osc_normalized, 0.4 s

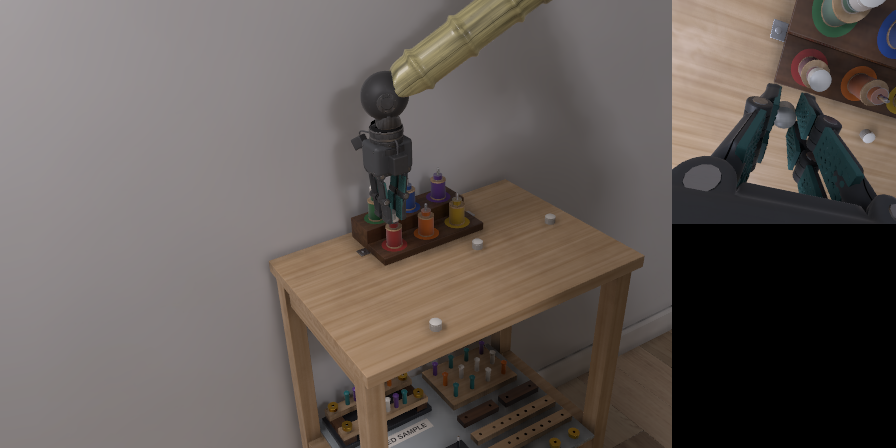R 799 96 129, 0 0 -100, -23 -97 0, 18. Base. Camera -37 897 776, 68 -54 -50, -66 -75 -8

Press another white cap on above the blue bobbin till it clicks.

[0.281, -0.462, 0.164, 0.000, 0.000, 0.000, 0.86, 0.000, 0.000, 0.000]
